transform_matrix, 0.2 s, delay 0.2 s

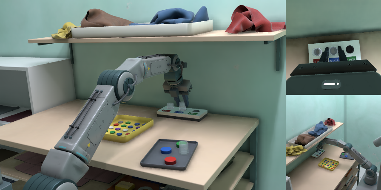R 831 -20 57, 49 0 -87, -2 -100 -1, 29. Base. Camera -459 -610 451, 83 51 -24, 51 -86 -6
matrix: 0.869 -0.017 0.494 0.831 -0.019 -1.000 -0.002 -0.020 0.494 -0.008 -0.869 0.057; gripper: 0.029
base: 0.000 0.000 0.000

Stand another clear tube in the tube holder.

matrix: 0.869 -0.017 0.494 0.832 -0.019 -1.000 -0.002 -0.020 0.494 -0.008 -0.869 0.048; gripper: 0.027
